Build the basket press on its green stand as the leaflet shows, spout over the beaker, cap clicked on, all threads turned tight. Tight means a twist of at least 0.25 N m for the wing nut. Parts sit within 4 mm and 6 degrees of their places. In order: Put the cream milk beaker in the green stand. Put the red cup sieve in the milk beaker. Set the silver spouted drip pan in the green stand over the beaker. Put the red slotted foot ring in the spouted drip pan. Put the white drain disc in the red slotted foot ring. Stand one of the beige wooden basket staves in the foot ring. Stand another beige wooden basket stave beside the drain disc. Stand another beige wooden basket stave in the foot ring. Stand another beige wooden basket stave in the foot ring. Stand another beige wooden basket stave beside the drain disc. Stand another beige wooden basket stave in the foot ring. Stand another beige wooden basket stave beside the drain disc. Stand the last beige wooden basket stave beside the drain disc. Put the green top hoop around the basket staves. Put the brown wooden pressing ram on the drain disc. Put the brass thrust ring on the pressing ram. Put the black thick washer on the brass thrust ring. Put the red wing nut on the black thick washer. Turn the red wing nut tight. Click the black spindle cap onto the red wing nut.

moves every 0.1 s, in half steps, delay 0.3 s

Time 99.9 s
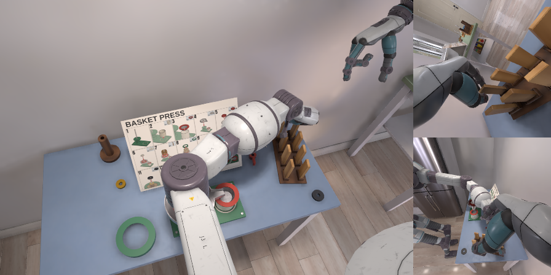C556 R624642401500582443400500501057t521505653i521611654m509554593e706640348 L604727422500587549400500500018t522461654i530423654m506423655e495664324

Le500484503
Le499472506
hold
hold
hold
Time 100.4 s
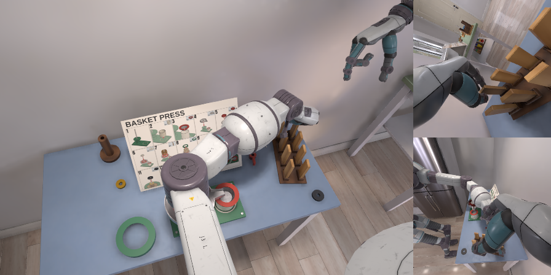C556 R624642401500582443400500501057t521505653i521611654m509554593e706640348 L604727422500587549400500500018t522461654i530423654m506423655e494661324

hold
hold
L500500500e500492503
Le500468507
Le503446510
L501496502e507436512
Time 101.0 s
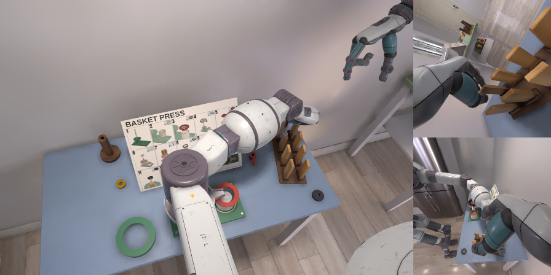C556 R624642401500582443400500501057t521505653i521611654m509554593e706640348 L604726422500587549400500500018t522461654i530423654m506423655e494660324

Le511438512
Le513440510
Le513444507
Le511458504
hold
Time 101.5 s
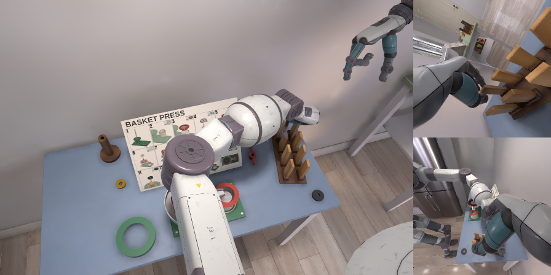C556 R624642401500582443400500501057t521505653i521611654m509554593e706640348 L604726422499587550400500500018t522461654i530423654m506423655e496644327

hold
hold
hold
hold
L505504494
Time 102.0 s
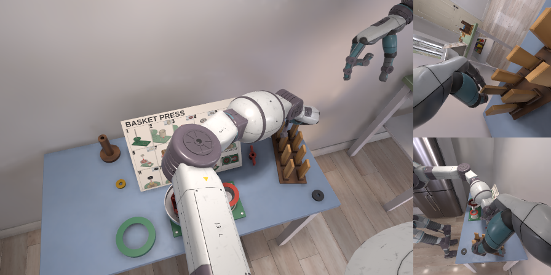C556 R624642401500582443400500501057t521505653i521611654m509554593e706640348 L604726422500587549400500500018t522461654i530423654m506423655e498638328

L507510490497500500500e499516498
L508514491e499528498
L503514498e495530496
L502510499e499518498
Le499504498
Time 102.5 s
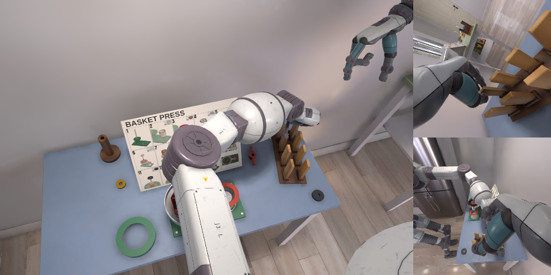C556 R624642401500582443400500501057t521505653i521611654m509554593e706640348 L605728420500588548400500500018t522461654i530423654m506423655e498641328

L500500500
hold
hold
hold
Lt500495500i500503500m500504500
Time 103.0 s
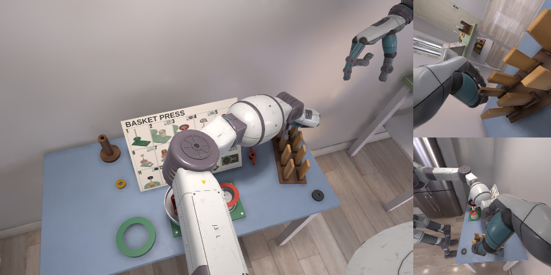C556 R624642401500582443400500501057t521505653i521611654m509554593e706640348 L605729420500588548400500500018t522461654i530423654m506423655e498644328

Lt500494500i500504500m500505500
Lt500494500i500504500m500506500
Lt500494500i500504500m500506500
Lt500497499i500504500m500506499
Lt500500499i500505500m500500499
Lt500494498i500502499m500502498
Lt501486496i500504498m500504498
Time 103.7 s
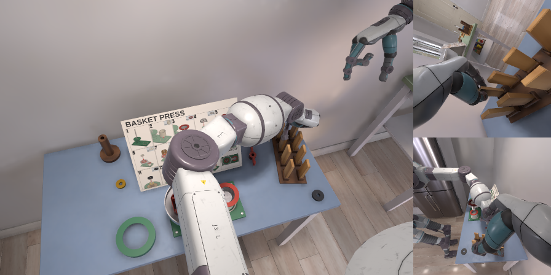C556 R624642401500582443400500501057t521505653i521611654m509554593e706640348 L605729420500588548400500500007t522456654i530428655m506429655e498643328

Lt502480494i499508497m500507498
Lt502480493i499510496
Lt502481494i499511496m501508497
hold
L500490500i500510496
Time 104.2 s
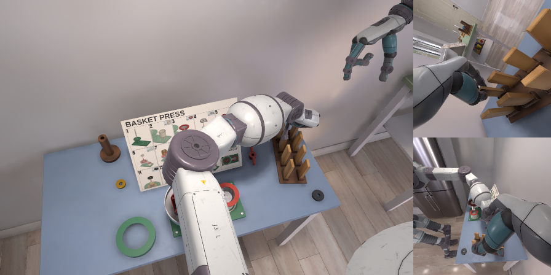C556 R624642401500582443400500501057t521505653i521611654m509554593e706640348 L605729420500588548400500500005t521454653i529429654m505430655e498644328

L500474500e490504497
L500460500e488512497
L500454500e486516495
L498444507499500498500e489516496
L496432511499502498500e489520496
L487422503498506501500e482522493
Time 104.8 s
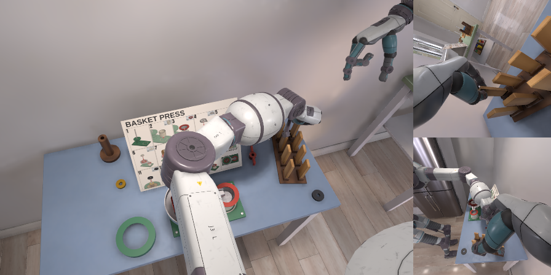C556 R624642401500582443400500501057t521505653i521611654m509554593e706640348 L605722420500588548400500500004t522454653i530428654m506430655e495645327

L476414488498508501500e470502490
L461412472500512500500e451478485
L448418449500518500500e428468475
L439434431500520500500e417478468
L436446423500522500500e415488462
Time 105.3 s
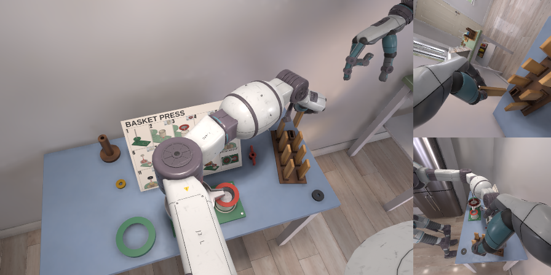C556 R624642401500582443400500501057t521505653i521611654m509554593e706640348 L600701419503588548400500506004t522454653i530428654m506430655e488646324

L434458417498522501500e417494458
L432468411497522500500e415500452
L431476409497524500500e417506448
L431482409497524500500e423510445
L430488408497524500500t501482494e426512443
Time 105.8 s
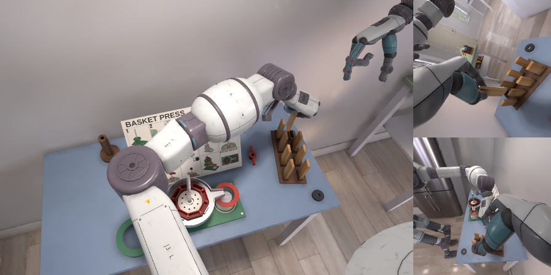C556 R624642401500582443400500501057t521505653i521611654m509554593e706640348 L584688398512587547403499525004t522454653i530428654m506430655e465643313

L428490409497524500500e428510439
L428496409496526501500e435518439
L428496409496526501500e439516436
L428502409497526500500e438514432
L426504410498524501500
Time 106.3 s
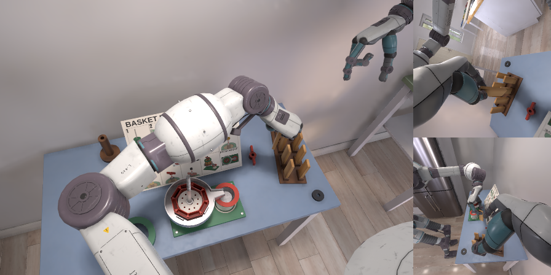C556 R624642401500582443400500501057t521505653i521611654m509554593e706640348 L566683375522587544411500545004t522454653i530428654m506430655e445646297

L425504411497526502500
L424506414496526501500e450512428
L423512415497528500500e453512425
L421514417498528501500e456510423
L420516418497528502500e460510425
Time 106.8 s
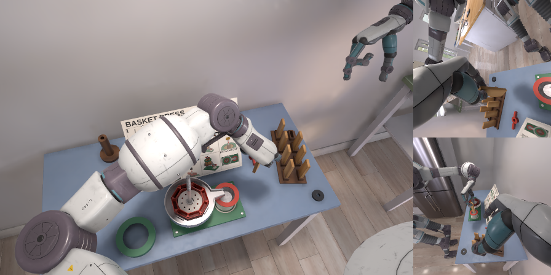C556 R624642401500582443400500501057t521505653i521611654m509554593e706640348 L547684351531587538423500564004t522454653i530428654m506430655e430650278

L418516422496528501500e463508425
L413522426496530501500e469510426
L411524430498532501500e473506428
L407526440498534501500e477502437
L404532453497534502500e481496449
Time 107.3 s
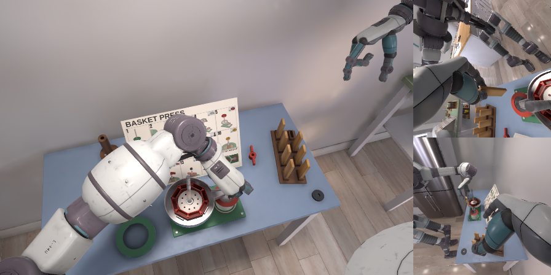C556 R624642401500582443400500501057t521505653i521611654m509554593e706640348 L526688330539587529442499581004t522454653i530428654m506430655e419653257

L410532471497532502500e489486468
L424530490497528502500e495492486
L451522502497520502500e500498500
L478512504
hold
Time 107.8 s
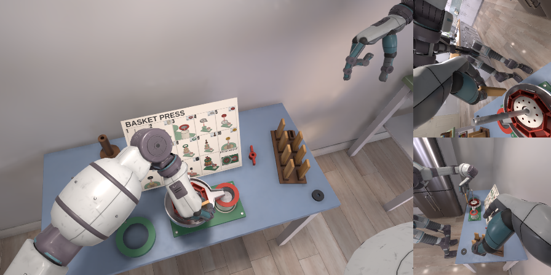C556 R624642401500582443400500501057t521505653i521611654m509554593e706640348 L503695319546587517467499594004t522454653i530428654m506430655e415653244

Lt500483494i500511496
hold
L500500503500502500500
L497502510502504499500
L495502514502506499500
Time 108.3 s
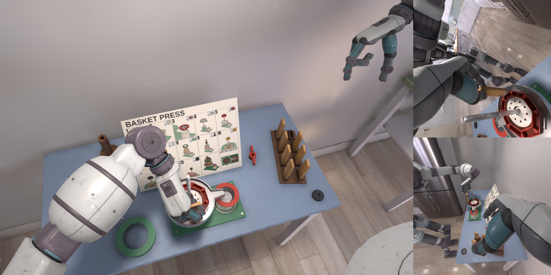C556 R624642401500582443400500501057t521505653i521611654m509554593e706640348 L500696319545588514471500596004t522454653i530429654m506430655e415653245

L497504512500508497500
L498506511
L498508507500504500500
L498510504
L500512500
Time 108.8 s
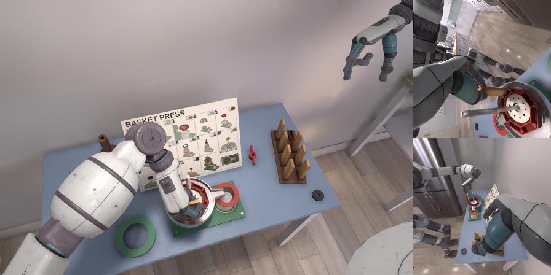C556 R624642401500582443400500501057t521505653i521611654m509554593e706640348 L499697322548587512476500597004t522454653i530429654m506430655e416654248

L500516500
L500516500502500499500
L500520500
L500524500
L500522500
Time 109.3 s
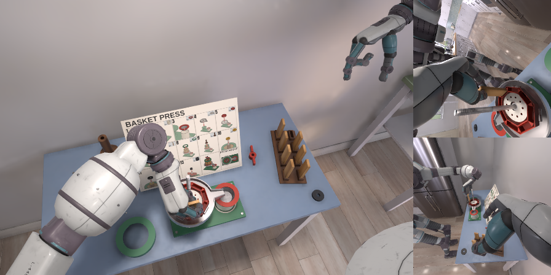C556 R624642401500582443400500501057t521505653i521611654m509554593e706640348 L499700322548587512477500597004t522454653i530429654m506430655e417656248

L500512500
hold
hold
Lt500487496i499508497m500506497
Lt500496499i500503499m500502499
Lt500501500i500499500m500499500
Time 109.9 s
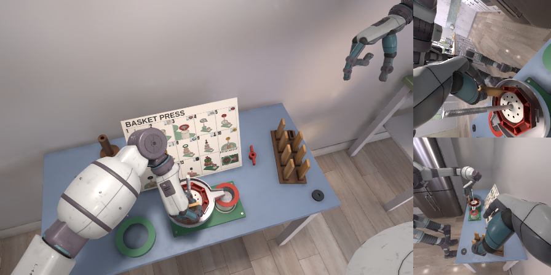C556 R624642401500582443400500501057t521505653i521611654m509554593e706640348 L499704322548587512477499597005t522454653i530428654m506430655e417658247

hold
Li500499500m500499500
Lt500500499i500499500m500499500
Lt500503500i500497500m500497500
Lt500507500i500494500m500493500
Lt500506500m500495499
Lt500503500i500497500
Li500501500
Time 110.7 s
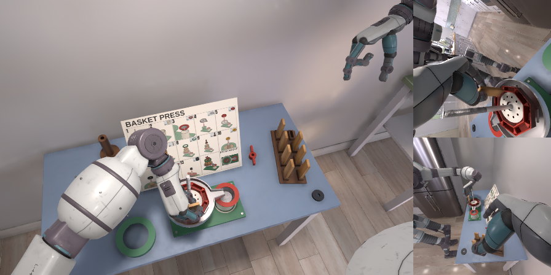C556 R624642401500582443400500501057t521505653i521611654m509554593e706640348 L499704322548587512477499597011t521457653i530425654m506426655e417658247

hold
L500496500m500501500e498490501
L500476500e497482502
L500452500e496478501
L502444499e498474507
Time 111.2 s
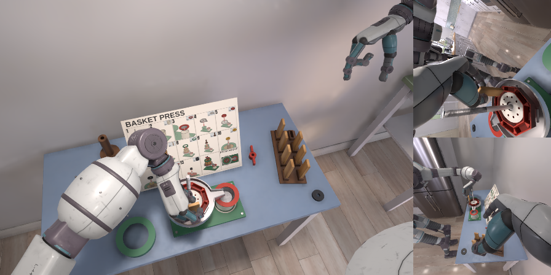C556 R624642401500582443400500501057t521505653i521611654m509554593e706640348 L499704322548587512477499597019t521462653i530422654m506422654e417657247

L504446499
L515460496
L528468497
L548468494
L567456492
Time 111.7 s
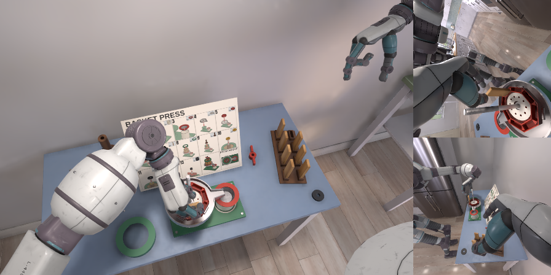C556 R624642401500582443400500501057t521505653i521611654m509554593e706640348 L500693322548587512477499597019t521462653i530423654m506423654e416651249

L583448490498498501500e513476543
L591442491498496501500e517470552
L594444491500496503500e521470557
L597444492500494503500e527472562
L598446493498492504500e534466567
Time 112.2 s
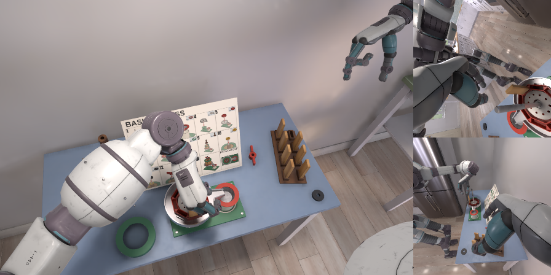C556 R624642401500582443400500501057t521505653i521611654m509554593e706640349 L516682320547588512476499597019t521462653i530423654m506423654e419647258

L600448496496490505500e536462570
L604454498496488508500e544458577
L606460504496484511500e551454580
L608466510494480512500e563444583
L610476519492476516500e573440585
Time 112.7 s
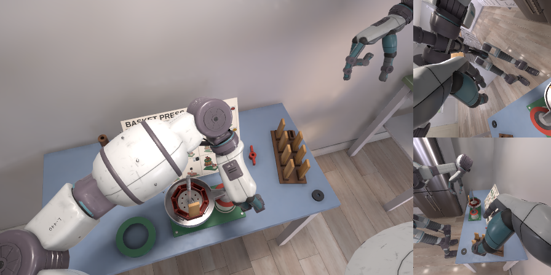C556 R624642401500582443400500501057t521505653i521611654m509554593e706640348 L541667318540590514469499595019t521462653i530423654m506423654e428636277

L610492529489468521500e584440587
L608508539484462525500e592442584
L598526553479456526500e593450575
L586544563478454527500e592466568
L572558571475452527500e589480560
